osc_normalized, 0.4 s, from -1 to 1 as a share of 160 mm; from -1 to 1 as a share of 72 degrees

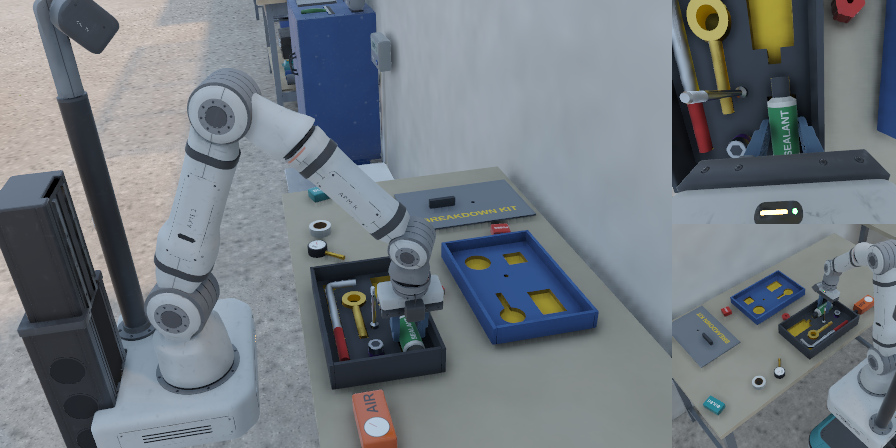R 470 -83 41, 0 17 -99, 100 0 0, 38. Base. Camera 255 -990 813, 9 86 -49, 99 -14 -7

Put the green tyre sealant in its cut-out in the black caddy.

[-0.007, -0.001, -0.018, 0.000, 0.000, 0.000, 0.37, 0.000, 0.000, 0.000]
